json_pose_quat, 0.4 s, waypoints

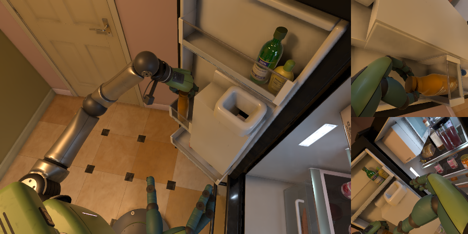R 343 -135 1495, 81 56 -17, 57 -82 1, 96, tips 15 -12 123, 21 106 124, 4 106 125, -13 107 122, -28 104 102. L 637 122 1302, 30 22 -93, -56 83 1, 30, tips 17 -25 124, 23 -71 125, 6 -69 124, -10 -43 56, -22 -41 51. Camera 285 -195 1901, 36 37 -86, 69 -72 -2
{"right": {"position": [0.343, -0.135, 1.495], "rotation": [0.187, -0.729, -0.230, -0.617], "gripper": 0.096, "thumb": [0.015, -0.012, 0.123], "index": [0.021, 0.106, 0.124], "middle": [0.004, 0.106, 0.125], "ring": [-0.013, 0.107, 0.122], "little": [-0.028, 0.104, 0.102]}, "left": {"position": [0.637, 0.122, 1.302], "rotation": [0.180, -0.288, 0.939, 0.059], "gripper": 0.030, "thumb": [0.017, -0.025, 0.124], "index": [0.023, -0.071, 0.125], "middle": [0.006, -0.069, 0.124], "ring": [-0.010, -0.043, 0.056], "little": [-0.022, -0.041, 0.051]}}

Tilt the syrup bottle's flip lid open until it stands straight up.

{"right": {"position": [0.342, -0.135, 1.495]}, "left": {"position": [0.635, 0.124, 1.302], "rotation": [0.170, -0.281, 0.940, 0.093], "gripper": 0.008, "thumb": [0.017, -0.053, 0.115], "index": [0.022, -0.056, 0.121], "middle": [0.005, -0.056, 0.120], "little": [-0.021, -0.041, 0.052]}}
